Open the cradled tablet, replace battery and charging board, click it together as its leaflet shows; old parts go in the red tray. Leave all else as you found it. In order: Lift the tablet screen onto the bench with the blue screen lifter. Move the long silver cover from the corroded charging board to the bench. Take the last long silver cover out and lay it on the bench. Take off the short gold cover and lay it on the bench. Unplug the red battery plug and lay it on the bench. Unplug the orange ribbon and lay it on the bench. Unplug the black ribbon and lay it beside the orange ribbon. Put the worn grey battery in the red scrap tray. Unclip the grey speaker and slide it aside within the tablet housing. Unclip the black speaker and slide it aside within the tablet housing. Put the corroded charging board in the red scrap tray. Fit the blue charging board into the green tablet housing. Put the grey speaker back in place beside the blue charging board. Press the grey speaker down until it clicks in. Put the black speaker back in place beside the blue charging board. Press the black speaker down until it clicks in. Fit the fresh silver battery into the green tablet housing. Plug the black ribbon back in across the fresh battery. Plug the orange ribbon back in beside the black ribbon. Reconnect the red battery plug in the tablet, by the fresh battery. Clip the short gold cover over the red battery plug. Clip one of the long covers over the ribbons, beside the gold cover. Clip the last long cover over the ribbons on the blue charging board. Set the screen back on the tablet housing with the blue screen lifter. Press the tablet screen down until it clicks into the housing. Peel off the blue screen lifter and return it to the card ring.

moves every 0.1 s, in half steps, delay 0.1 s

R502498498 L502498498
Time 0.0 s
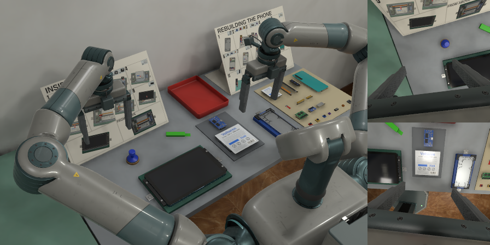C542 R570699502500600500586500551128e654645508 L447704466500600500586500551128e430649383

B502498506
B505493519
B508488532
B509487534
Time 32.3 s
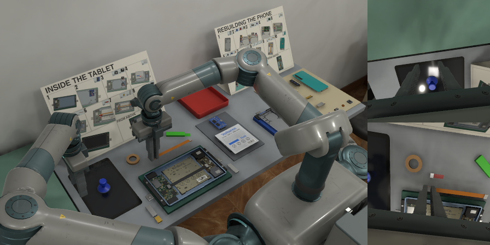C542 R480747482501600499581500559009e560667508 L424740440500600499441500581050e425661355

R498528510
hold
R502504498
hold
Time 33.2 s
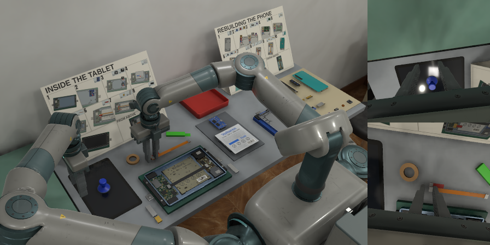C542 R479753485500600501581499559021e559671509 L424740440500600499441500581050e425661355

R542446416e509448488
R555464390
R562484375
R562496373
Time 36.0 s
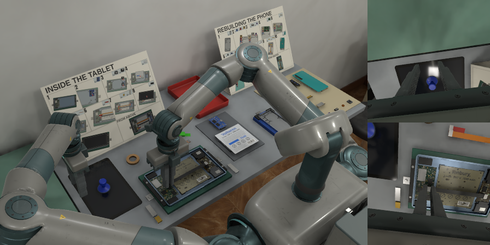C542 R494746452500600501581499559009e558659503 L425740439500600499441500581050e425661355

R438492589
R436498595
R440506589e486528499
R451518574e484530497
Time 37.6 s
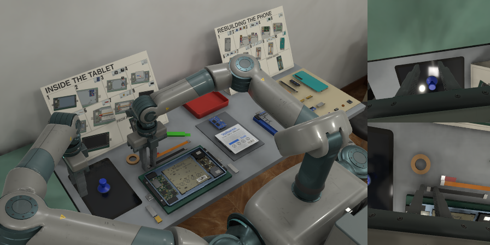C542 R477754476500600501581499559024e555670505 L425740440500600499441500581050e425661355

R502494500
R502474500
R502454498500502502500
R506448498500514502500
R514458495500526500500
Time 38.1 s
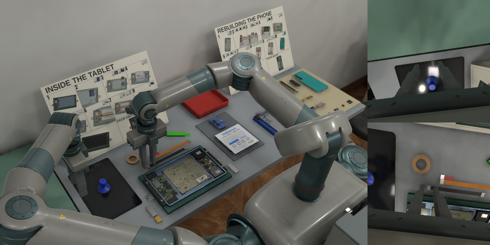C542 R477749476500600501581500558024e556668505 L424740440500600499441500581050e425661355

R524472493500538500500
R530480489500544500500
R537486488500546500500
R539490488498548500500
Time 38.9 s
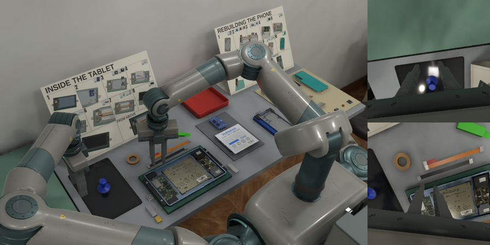C542 R486744473500600501599500513024e562659507 L425740440500600499441500581050e425661355

R539494486500548500500
R541494486500546500500
R541494486498548500500
R541496488498548500500
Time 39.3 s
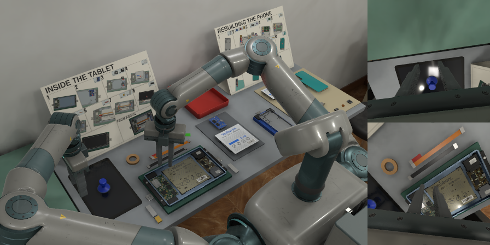C542 R493743471500600501599500485024e566655507 L425740440500600499441500581050e425661355

R541496488498548500500
R539496488500548500500e518472497
R539494486500548500500
R539494486500548500500
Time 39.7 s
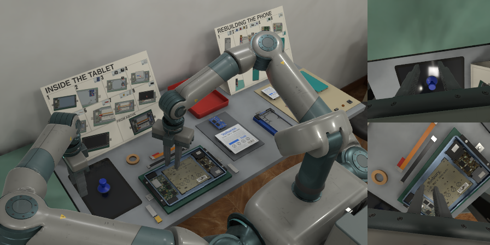C542 R499743469500600500591500458024e570651508 L425740440500600499441500581050e425661355

R539494486500546500500
R539496486500546500500
R539496488500546500500
R539496488500544498500
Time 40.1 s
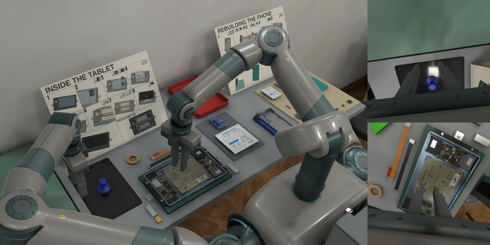C542 R505742466500600501576500435024e573646507 L425740440500600499441500581050e425661355

R532496489498538500500
R526496491498530500500
hold
R508498496500508500500
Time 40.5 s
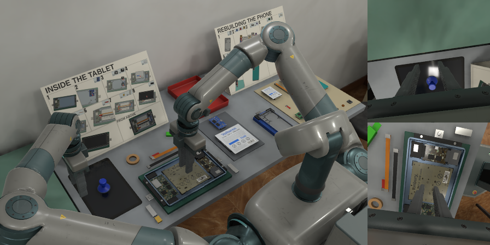C542 R510742465500600500560500420024e576642507 L425740440500600499441500581050e425661355

hold
hold
hold
hold
R504504500500500500540
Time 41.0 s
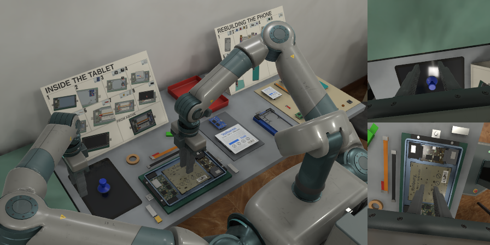C542 R510742465500600500559500419024e576641506 L424740440500600499441500581050e425661355

R504510500500500500540e494504498
R502516500500500500540
R502518500500500500540
R502518500500500500540
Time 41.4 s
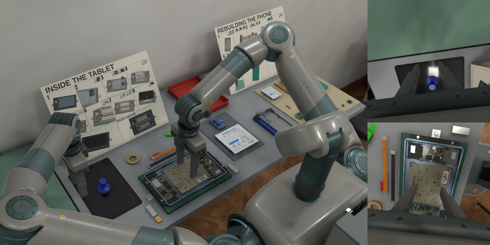C542 R510744465501600500559500419064e576642506 L425740440500600499441500581050e425661355

R502518500500500500531
R502518500
R502518500
R504520500
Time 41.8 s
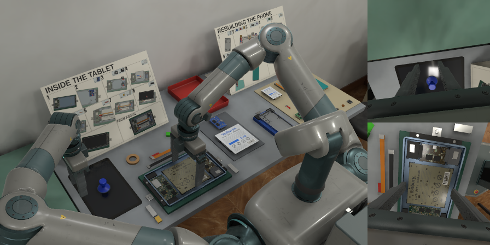C542 R510747465501600500559500419125e575643506 L425740440500600499441500581050e425661355

R504522500
hold
hold
hold
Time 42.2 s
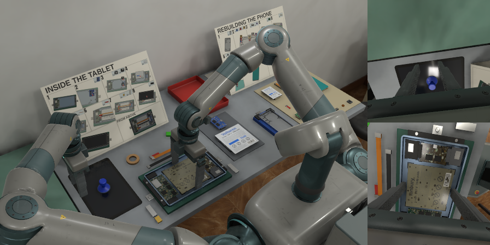C542 R510750465501600500559499419125e574645507 L425740440500600499441500581050e425661355

hold
R502500498500500502460
R502500500500500502460
R502498500500500500460
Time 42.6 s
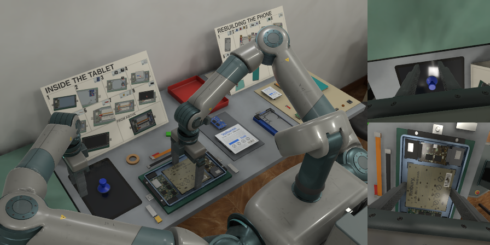C542 R510751465500600500559500419119e574645507 L425740440500600499441500581050e425661355

R502498500500500500490
R502496500500500500490
R502494500500500500490
R502486498
R502478498
R503464512
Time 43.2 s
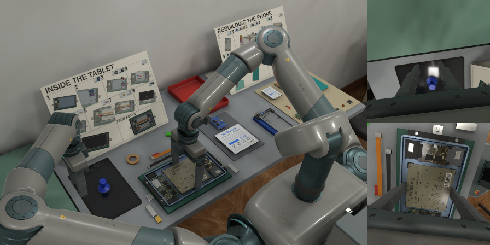C542 R510750465501600500559499419119e574645507 L424740440500600499441500581050e425661355

R506448538
R511448573
R516462603e564504537
R519480625e564516541
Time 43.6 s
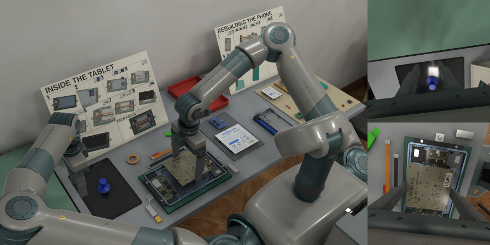C542 R511743470501600500559500419119e579643509 L424740439500600499441500581050e425661355

R518492635
R518496639
R518498639
R518496639
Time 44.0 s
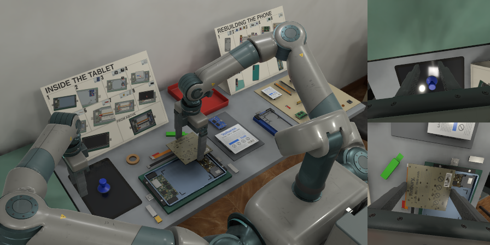C542 R513741491501600499559499419119e590647516 L425740440500600499441500581050e425661355

R520498637e539532528
R520498637e533530523
R518498637e525534521
R518498639e517536519
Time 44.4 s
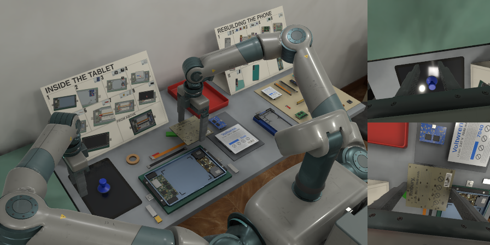C542 R515741515501600499559499419119e597652521 L425740440500600499441500581050e425661355

R518498639e509536516
R518498639e501532512
R518498637
R518498637
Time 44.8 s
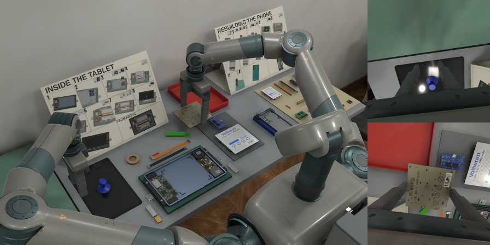C542 R518741538501600499559499419119e600658524 L425740440500600499441500581050e425661355

R518498637
R516498637
R516498633
R515504615
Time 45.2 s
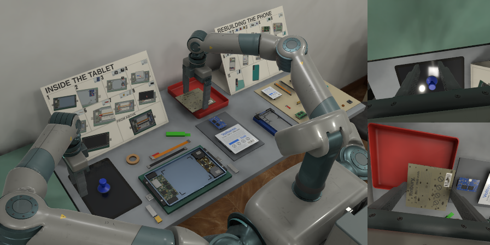C542 R520741561501600499559499419119e597664526 L425740440500600499441500581050e425661355

R510514589
R508518556
hold
hold
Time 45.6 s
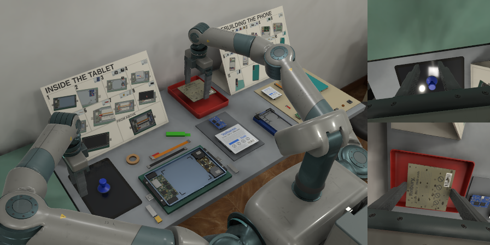C542 R522743578501600499559499419119e589672525 L425740440500600499441500581050e425661355

hold
hold
hold
hold
hold
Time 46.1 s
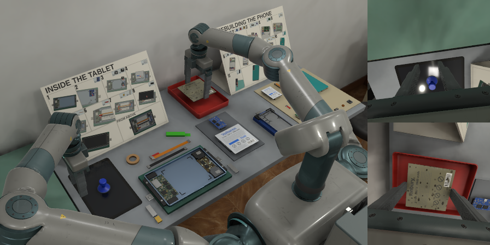C542 R522744579501600500559499419119e588673525 L425740440500600499441500581050e425661355

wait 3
R502512494
R504526492500498502500
R504540494
R504542498
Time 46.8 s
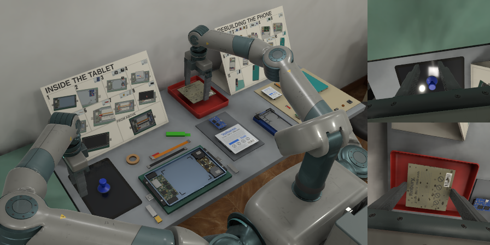C542 R522747579501600500559500420119e588673525 L425740440500600499441500581050e425661355

R502534498
R502524498
hold
R504504498
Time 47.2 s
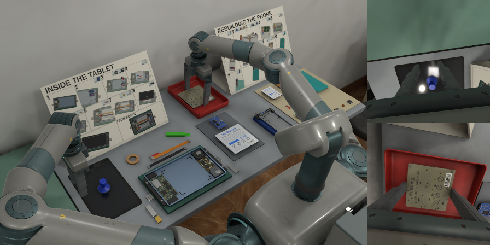C542 R522753579500600500560500420119e589676526 L425740440500600499441500581050e425661355

hold
hold
hold
R502498498500500500510
R502498498500500500505
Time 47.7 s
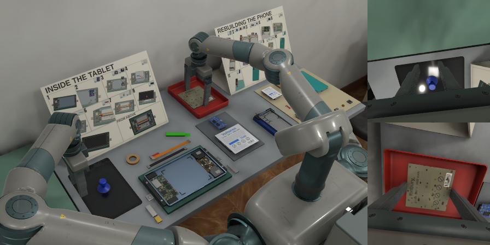C542 R522753579500600500560500420122e590677526 L425740440500600499441500581050e425661355

R502494498
R502470498
R502444494
R503432474502488500500
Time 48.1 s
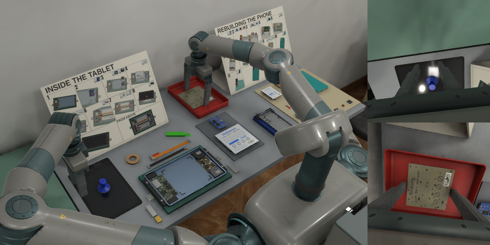C542 R522751579500600500560500420124e589676526 L425740440500600499441500581050e425661355

R506440450502474498500
R511460422502460498500e544448502
R512478402500454496500
R515492389500452496500
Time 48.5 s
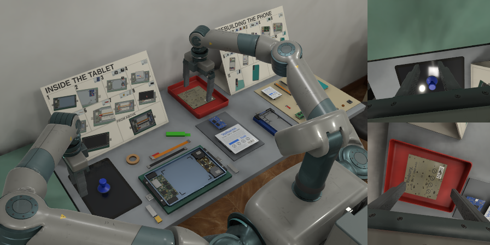C542 R523742570501600501571500430124e595668526 L425740440500600499441500581050e425661355

R513496382500450496500
R513498382500450496500
R511498382498450496500
R511500382498450496500
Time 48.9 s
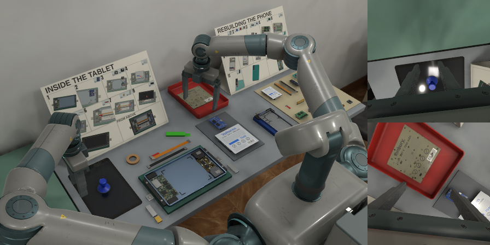C542 R525741551503600503588499453124e604662526 L425740440500600499441500581050e425661355

R511498382498450496500
R513498382498452496500e506482494
R513500382498452496500e498484494
R511500382498450494500e492482492
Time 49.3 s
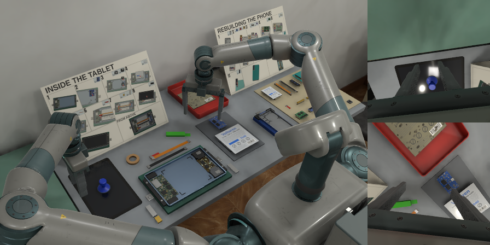C542 R527741532504600504598497479124e608658526 L425740440500600499441500581050e425661355

R511500382496450494500e486486493
R511498382496450494500e480486491
R513498384496452494500e476488491
R513498384498452494500e470488489
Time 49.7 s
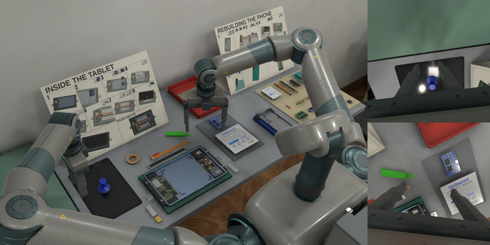C542 R528741513506600505599494508124e607655524 L425740440500600499441500581050e425661355

R513498384498452494500e464488488
R513500384496450494500e459488486
R513500384496450494500
R513500386496452494500
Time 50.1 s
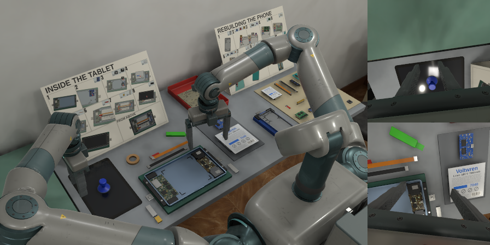C542 R530741493508599507593490536124e601652522 L425740440500600499441500581050e425661355

R511502392496454494500
R510510412496462496500
R509518436496470496500
R506516464
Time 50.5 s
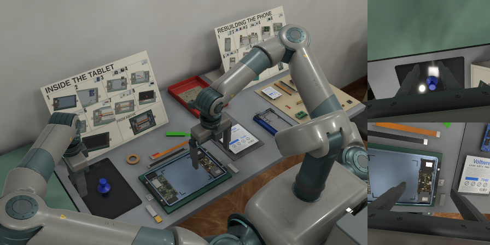C542 R532742477509599508581488558124e593650519 L424740439500600499441500581050e425661355

hold
R502502496498498500500
hold
hold
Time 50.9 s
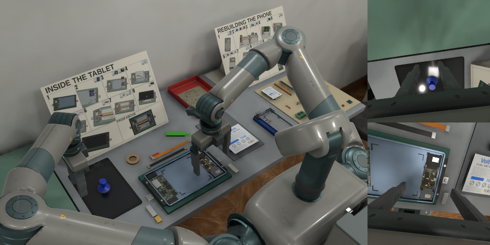C542 R532744474510599507577488563124e590652518 L425740440500600499441500581050e425661355

hold
hold
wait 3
R504502500500500500460
R504504500502500500460
